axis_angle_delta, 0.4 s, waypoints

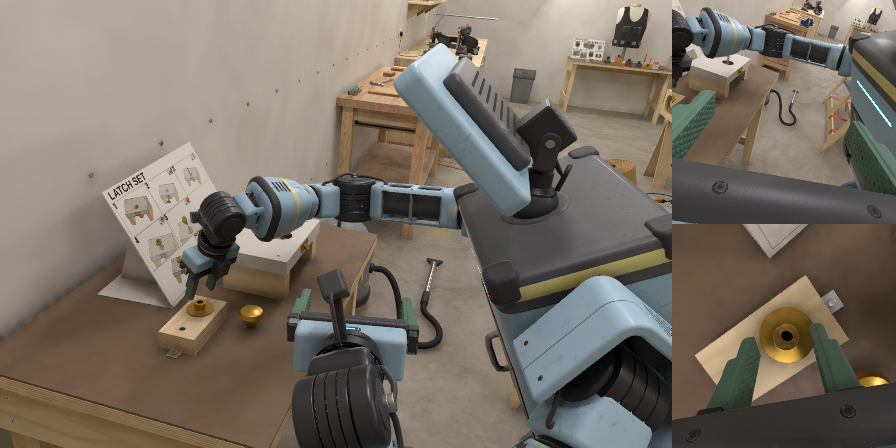R 681 -212 95, 29 -20 -94, -56 -83 0, 44. L 358 211 365, -3 -99 -12, -100 3 3, 110. Camera 370 772 724, 3 -91 -41, -99 -7 7

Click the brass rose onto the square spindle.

right position: 0.0 0.1 -3.4; rotation: -0.99 0.11 0.12 0.3
left position: 0.0 0.0 0.0; rotation: -0.24 0.02 0.97 0.1
